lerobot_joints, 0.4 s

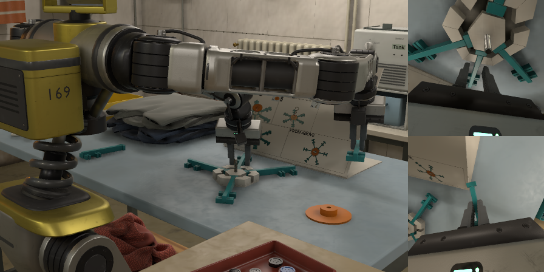R joints 83 50 -85 73 -93 71 -4, 584 -323 906, 27 12 -96, 44 -90 1, 9. L joints 82 -4 -104 74 -113 84 -65, 472 -48 825, 29 19 -94, -53 85 1, 30. Torso joints 386. Base. Camera -566 -936 1269, 69 68 -26, 70 -71 0
{"right_j1.pos": 83.2, "right_j2.pos": 50.3, "right_j3.pos": -85.4, "right_j4.pos": 72.8, "right_j5.pos": -93.5, "right_j6.pos": 71.1, "right_j7.pos": -3.9, "right_grip.pos": 8, "left_j1.pos": 82.3, "left_j2.pos": -4.0, "left_j3.pos": -103.8, "left_j4.pos": 74.1, "left_j5.pos": -112.5, "left_j6.pos": 83.6, "left_j7.pos": -64.9, "left_grip.pos": 27, "t1.pos": 386.4, "forward.pos": 0.0, "left.pos": 0.0, "turn_left.pos": 0.0}

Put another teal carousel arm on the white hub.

{"right_j1.pos": 83.3, "right_j2.pos": 55.2, "right_j3.pos": -87.0, "right_j4.pos": 94.3, "right_j5.pos": -89.1, "right_j6.pos": 71.2, "right_j7.pos": -17.0, "right_grip.pos": 0, "left_j1.pos": 85.8, "left_j2.pos": 5.5, "left_j3.pos": -97.5, "left_j4.pos": 86.9, "left_j5.pos": -105.4, "left_j6.pos": 91.8, "left_j7.pos": -49.2, "left_grip.pos": 34, "t1.pos": 385.7, "forward.pos": 0.0, "left.pos": 0.0, "turn_left.pos": 0.0}
